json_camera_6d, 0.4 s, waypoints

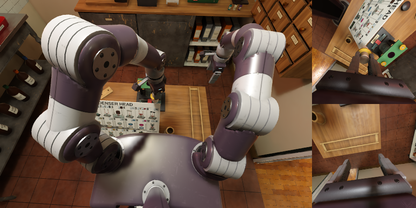R 312 -166 779, 0 45 89, 5 -89 45, 83. L -3 -48 661, 1 46 89, -41 -81 42, 27. Base. Head 3 63. Camera 932, 0 -45 -89
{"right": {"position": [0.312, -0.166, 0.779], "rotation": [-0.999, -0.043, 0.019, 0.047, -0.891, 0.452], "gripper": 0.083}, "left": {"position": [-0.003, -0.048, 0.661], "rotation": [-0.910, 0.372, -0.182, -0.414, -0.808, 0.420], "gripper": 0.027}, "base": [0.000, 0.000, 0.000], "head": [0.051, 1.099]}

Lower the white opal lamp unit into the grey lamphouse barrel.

{"right": {"position": [0.312, -0.167, 0.780], "rotation": [-0.999, -0.043, 0.020, 0.047, -0.891, 0.452], "gripper": 0.083}, "left": {"position": [-0.041, -0.169, 0.758], "rotation": [-0.910, 0.371, -0.185, -0.415, -0.812, 0.411], "gripper": 0.000}, "base": [0.000, 0.000, 0.000], "head": [0.050, 1.097]}
